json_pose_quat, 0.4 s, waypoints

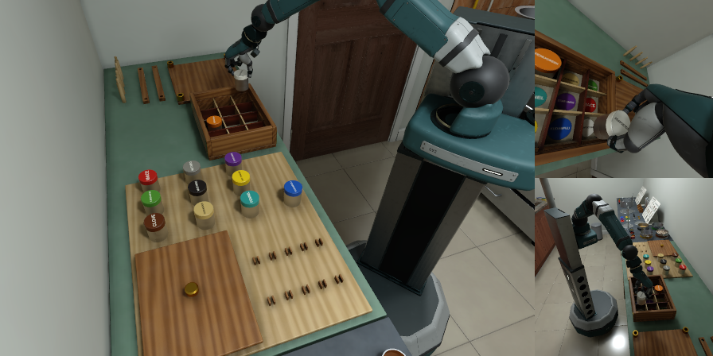R 11 -713 162, -23 2 -97, 24 -97 -7, 30, tips 14 16 124, 15 77 125, 6 45 66. Base. Camera 921 7 767, -60 -40 -70, -56 83 1
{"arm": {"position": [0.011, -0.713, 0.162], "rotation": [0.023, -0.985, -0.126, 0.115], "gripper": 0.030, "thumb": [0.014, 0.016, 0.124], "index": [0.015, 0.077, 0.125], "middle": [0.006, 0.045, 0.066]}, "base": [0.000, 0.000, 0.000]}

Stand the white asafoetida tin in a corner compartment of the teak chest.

{"arm": {"position": [0.005, -0.720, 0.151], "rotation": [0.017, -0.985, -0.123, 0.117], "gripper": 0.015, "thumb": [0.014, 0.022, 0.123], "index": [0.015, 0.070, 0.124]}}
